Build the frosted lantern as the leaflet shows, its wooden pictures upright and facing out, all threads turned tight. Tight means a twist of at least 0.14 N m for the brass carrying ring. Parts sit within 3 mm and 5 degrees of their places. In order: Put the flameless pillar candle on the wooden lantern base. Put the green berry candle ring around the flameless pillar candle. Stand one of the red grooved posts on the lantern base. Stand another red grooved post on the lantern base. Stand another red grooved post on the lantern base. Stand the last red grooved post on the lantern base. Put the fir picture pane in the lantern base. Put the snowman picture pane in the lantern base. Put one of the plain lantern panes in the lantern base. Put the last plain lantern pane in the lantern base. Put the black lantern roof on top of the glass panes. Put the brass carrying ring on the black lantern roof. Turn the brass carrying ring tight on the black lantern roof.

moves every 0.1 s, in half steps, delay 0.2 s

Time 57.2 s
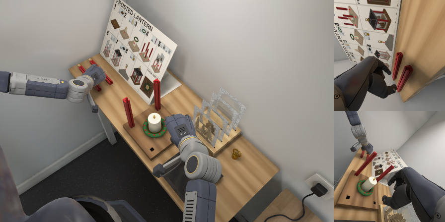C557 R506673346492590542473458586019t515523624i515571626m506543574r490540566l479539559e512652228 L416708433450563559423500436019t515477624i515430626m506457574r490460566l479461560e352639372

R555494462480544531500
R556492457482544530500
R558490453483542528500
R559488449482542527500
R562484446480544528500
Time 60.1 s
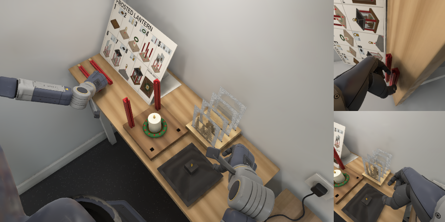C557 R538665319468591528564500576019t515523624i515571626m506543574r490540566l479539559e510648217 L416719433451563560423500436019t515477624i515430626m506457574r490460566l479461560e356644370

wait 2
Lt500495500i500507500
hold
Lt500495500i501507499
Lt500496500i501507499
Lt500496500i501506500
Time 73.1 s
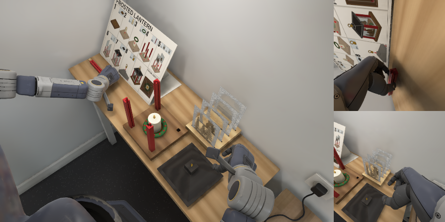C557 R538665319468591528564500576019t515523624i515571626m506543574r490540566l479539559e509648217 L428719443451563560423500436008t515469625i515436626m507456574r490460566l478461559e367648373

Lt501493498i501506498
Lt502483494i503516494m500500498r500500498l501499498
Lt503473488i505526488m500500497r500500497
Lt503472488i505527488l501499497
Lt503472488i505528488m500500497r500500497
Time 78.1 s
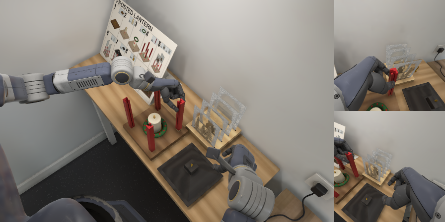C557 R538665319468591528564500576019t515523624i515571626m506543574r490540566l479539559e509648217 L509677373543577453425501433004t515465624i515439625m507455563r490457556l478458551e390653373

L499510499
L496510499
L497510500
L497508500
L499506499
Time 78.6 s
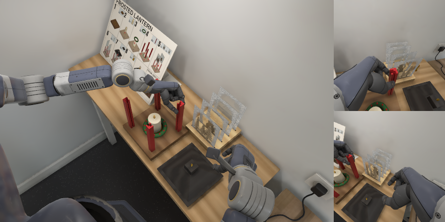C557 R538665319468591528564500576019t515523624i515571626m506543574r490540566l479539559e509648217 L509680373543577453425501433004t515465624i515439625m507455563r490457556l478458551e390654372

hold
hold
L497500500t504475490i505525489
L497498500t502488496i502512496
Lt500501500i500499500
L499496499t500502500i500498500
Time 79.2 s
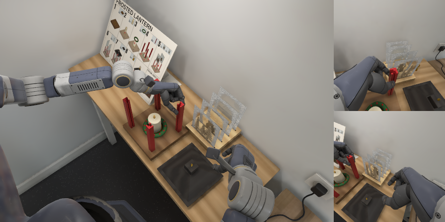C557 R538665319468591528564500576019t515523624i515571626m506543574r490540566l479539559e509648217 L509681373543577453425501433004t515465624i515439625m507455563r490457556l478458551e390655372

L496494499t500503500i500497500
L494490503t500503500i500497500
L490478507t500509500i500492500m500500502r500502502l500501501e496490513
L487466510i500494500m500502507r500502506l501502505e494486517
L486462511m499502507r500501505l500501503e494486517
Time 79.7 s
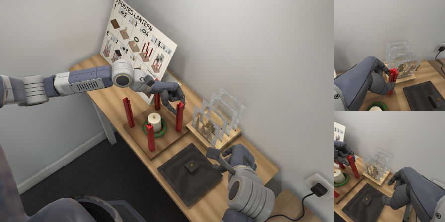C557 R538665319468591528564500576019t515523624i515571626m506543574r490540566l479539559e509648217 L509679374543577453425501433010t515470625i515434626m507455563r490458556l478458551e389654373

L487462510m499501507r500500504l501502505e496486516
L490472507m499500505l500500503
L493482504i500501500m500500502r500500502
Lm500500502r500500502l500500502
hold
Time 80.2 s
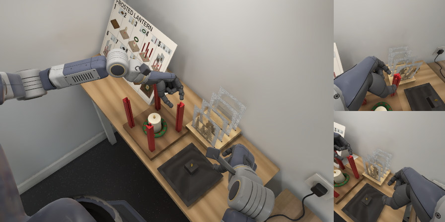C557 R538665319468591528564500577019t515523624i515571626m506543574r490540566l479539559e509648217 L506671376543577453425501433019t515477625i515429626m506457573r490459562l478460557e388651376

Lr500500502
Lr500500502l501500501
L497498500
Lr500500502
Ll500501501
Lt500503501i500495501m500500505
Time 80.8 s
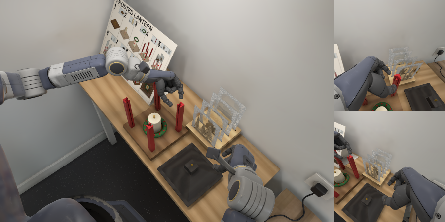C557 R538665319468591528564500576019t515523624i515571626m506543574r490540566l479539559e509648217 L506670377543577453425501433019t515477625i515430626m506457574r490459566l479460559e388651376

Lt500514502i502485502m499495523
Lt500526500i505472500m498471544
Lt501530498i504474498m498448545
Lt501523497i506480497m501449528
Lm502462508
Lm502481500
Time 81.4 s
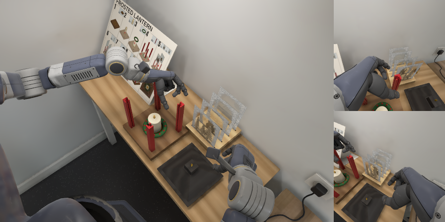C557 R538665319468591528564500576019t515523624i515571626m506543574r490540566l479539559e509648217 L506670377543577453425501433079t515505625i520401626m504421623r490459566l478461560e388651376

hold
hold
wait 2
Lt500497501i501502501m500503500
hold
Li500502501
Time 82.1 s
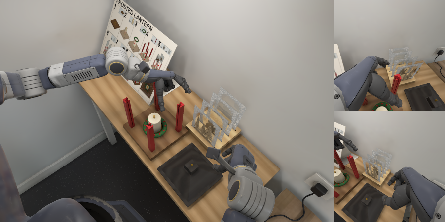C557 R538665319468591528564500576019t515523624i515571626m506543574r490540566l479539559e509648217 L506670377543577453425501433096t516512623i523395624m506394625r490459566l478461560e388651376

hold
hold
L506492494504500501500t499492501i500505500m500505500
L517484489508498503500t499486501i500512500m500512500
L535472482513498504500i500512500
L554464472517496508500t500491500i500511500m500512500
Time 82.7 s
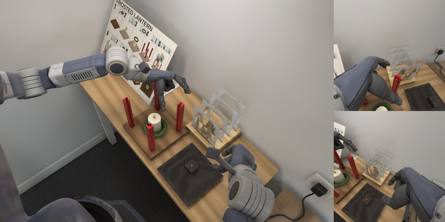C557 R538665319468591528564500576019t515523624i515571626m506543574r490540566l479539559e509648217 L508669376542579456426502433086t515503625i523403626m506402625r490459566l478461560e390650377

L571470463523494511500t500491500i500511500m500512500e595458527
L579480457528494511500t500490500i500511500m500512500e606454515
L576498457527496510500t500490500i500511500m500512500e603464498
L565512463523496508500t500492500i500512500m500512500e588474486
L544516476516496507500t500491500i500512500m500512500e561484484
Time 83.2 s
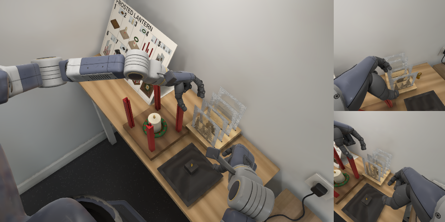C557 R538665319468591528564500576019t515523624i515571626m506543574r490540566l479539559e509648217 L526664367535590475428509431052t515487625i523421626m506420626r490459566l478461560e414640381

L523512486510498504500t500491500i500512500m500512500e534490489
L507506496t500489500i500506500m500506500
L499502499t500496500
Lt501492498i500505499m500505499r500500499l501500499
Lt500496500i500502500m500502500r500501500l501500500
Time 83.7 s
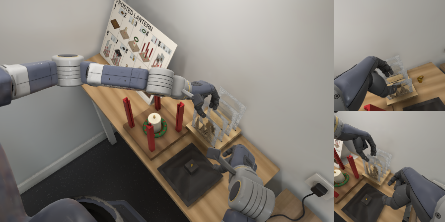C557 R538665319468591528564500576019t515523624i515571626m506543574r490540566l479539559e509648217 L533667364532593483429512431025t515475625i523435626m506434626r490459566l478461560e423638379

Lt501492498i500504499m500504499r500500499l501500499
L497506500t500499500i500499500m500499500r500500501
L496514501r501500500
L496524501501500499500t499502501r500500501
L496532501
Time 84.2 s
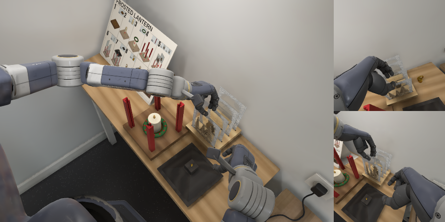C557 R538665319468591528564500576019t515523624i515571626m506543574r490540566l479539559e509648217 L533668364532593483428512431016t516468624i523438625m506437625r490460566l479461559e423638378

L497534500l500500501
L497528500
L497520497
L497510500r500500499
L497504500
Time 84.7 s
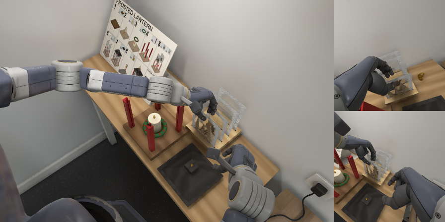C557 R538665319468591528564500576019t515523624i515571626m506543574r490540566l479539559e509648217 L533676364533593484428513431018t515470625i523437625m506436625r490460567l479461560e421642376

hold
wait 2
Rt500499501i500501500m500500501
Rt500492502i501510502m499501510
Rt500480502i502521502m498514535
Rt500471499i505528499m497543547
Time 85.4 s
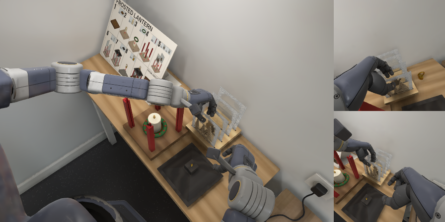C557 R538665319468591528564500576020t515522625i515572626m506543575r490540566l479539559e509648217 L533677364533593484429513431018t515470625i523437625m506436625r490460566l479461560e421642376

Rt500473497i504522497m499558539
Ri507515497m502544517
Rm503524502
Rm502511499
hold
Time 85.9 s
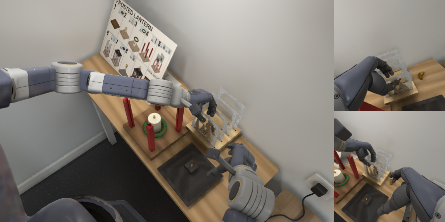C557 R538665319468591528564500576096t515489623i522605625m505598626r490540566l479539559e509648217 L533677364533593484429513431018t515470625i523437625m506436625r490460566l479461560e421642376

Lt500494500i500504500m500505500
hold
Lt500494500i500504500m500505500
Lt500494500i500505500m500505500
Lt500495500m500505500
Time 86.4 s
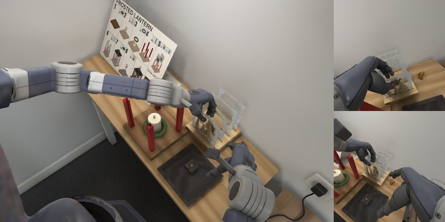C557 R538665319468591528564500576096t515488623i524604625m506606625r490540566l479539559e509648217 L533677364533593484429513431010t515465625i523440625m506441625r490460566l479461560e421642376

Lt500494500i500505500m500505500
Li500505500m500505500
Lt500499500i500505500m500500499
Lt500494497i500502499m500503498l500500499
Lt501486495i499504498m500505497r500500498l500500498
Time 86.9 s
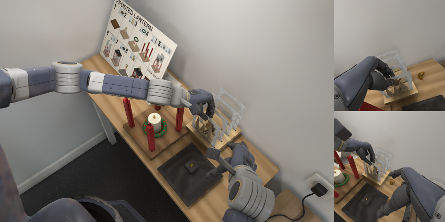C557 R538665319468591528564500576096t515488623i524604625m506606625r490540566l479539559e509648217 L533677364533593484429513431000t515460625i524446626m506446626r490460566l479461560e421642376

Lt502479491i498506496m499508496r500500497l501500497
Li498508496m499509496r500500497
Lr500500497l501499497
Lt502482493r500500497
Lr500500497l500500498
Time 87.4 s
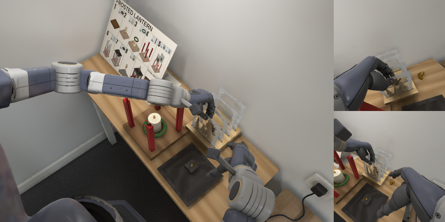C557 R538665319468591528564500576096t515488623i524604625m506606625r490540566l479539559e509648217 L533677364533593484429513431000t515458624i524446625m506446625r490460563l479461557e421642376

Lr500500497l500500498
hold
R496498501500498500500t500508501i500492500m500491500 L497494500r500499497l500499498
R497498506500492497500t500511501i500488500m500488500 L497488500
R497498511500482494500t500515501i500488500m500488500 L496478499e504488510
R499498518500472492500t500513500i500489500m500488500 L496464499t503482493r500499499l500499499e506482514
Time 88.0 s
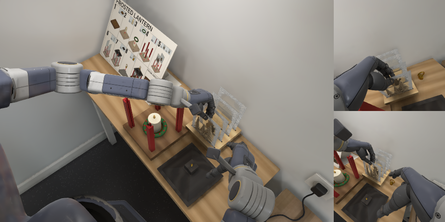C557 R538665319468591527563499577093t515492624i524599626m506602625r490540566l479539559e510647217 L533677364533593484429513431000t515458624i524446625m506446625r490460558l479460553e421642376

R499498524500462489500t500512500i500487500m500488500 L494448503e506478514
R499498530500454486500t500513500i500487500m500488500 L493434504e507474516
R499500533500450483500t500513500i500488500m500488500 L489422509m500510495r499499499l500499499e506470520
R497500534501450482500t500511500i500488500m500488500 L480410511e504464524
R496498533501450484500t500509500i500488500m500488500 L472398517e500458528
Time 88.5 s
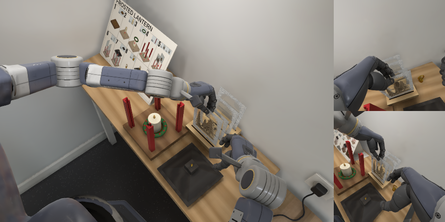C557 R539665325470594516534495594053t515512624i524580625m506583625r490540566l479539559e521641223 L533664365533593484429513431000t515458624i524446625m506446625r490459557l478459552e423636380

R496498533501450484500t500509500i500489500m500488500 L466392520499500501500e497454528
R497498531500450483500t500509500i500495500m500493500 L460390520e496454527
R497498531500450483500t500503500i500496500m500495500 L453392519e493452527
R497500531501448484500t500504500m500497500 L443400514499500501500e486452528
R496500530501448484500t501502499 L432408509
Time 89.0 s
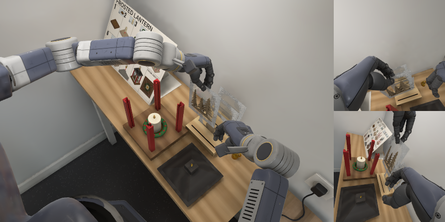C557 R539666334480598504486493599023t515527624i524565625m506566625r490540566l479539559e533634236 L524636369532593483429512431000t516458624i524446625m508446625r490458556l478458551e422624388

R496500530500450483500t501510497i499495498m500495498r500500498l500500498 L418424503499500501500
R494498531500450483500t500502500i500499500m500499500r499500500l500499500 L404446495
R494498531501450484500t500506499i499497499m500497499r500500499l500500499e520468568 L394470488499500501500
R496500530501450484500t501509498i499496499m500496499r500500497l500500497e516466566 L388494482
R497500528500450483500t500498501i500502501m500501501r500500501l500500501 L390514478499500501500
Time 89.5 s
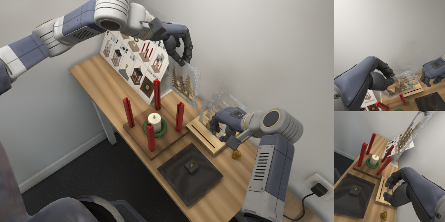C557 R539666342494600498441498581013t515533623i524561625m506562625r490540565l479539559e539627253 L504617370532593483429512431000t516458624i524446625m508446625r490458556l478458551e412619394

R497500528500448483500i501504501m500503501 L395528475497500503500e429538497
R499500530501448484500r500500502l500500502 L414532476e438538492
R497500528501450484500r500500501 L436532482e448538487
R497500528500450483500 L460528486
R499500527500450483500t500499500 L480518492
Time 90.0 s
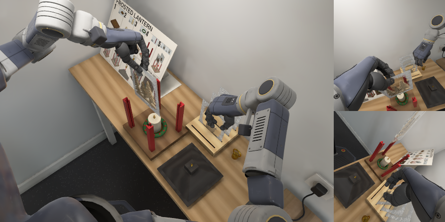C557 R540666351511599500409510540017t515531624i524563625m506563625r490540566l478539559e541619271 L476623365531593482429510431000t516458624i524446625m508446625r490458556l478458551e394628393

R499502527501450484500 L494508497
R499502527501450484500 L499502499
R499500527500448483500e482470558
R499498527500448483500e479470555
R499500527500450483500e476476552
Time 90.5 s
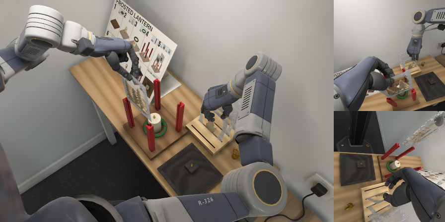C557 R540667359523597508403523498018t515530624i524563625m506563625r490540566l478539559e537612287 L474625364530593481429510431000t516458624i524446625m508446625r490458556l478458551e392631391

R497502525501450484500
R499500524501452484500
R501500521500458486500
R501500516500468489500
R499498510501478493500
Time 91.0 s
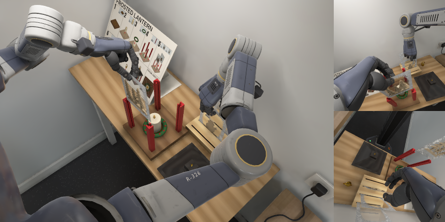C557 R541667367531593521418537456018t515530624i524563625m506563625r490540566l478539559e531607299 L473625364530593481429510431000t516458624i524446625m508446625r490458556l478458551e392631391

R497498503501488496500
R499498499
hold
hold
hold
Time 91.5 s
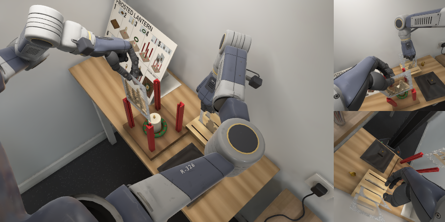C557 R541667370532591525427541445018t515530624i524563625m506563625r490540566l478539559e530607300 L473625364530593481429510431000t516458624i524446625m508446625r490458556l478458551e392631391

hold
hold
L500500494
R499498496
L500498497
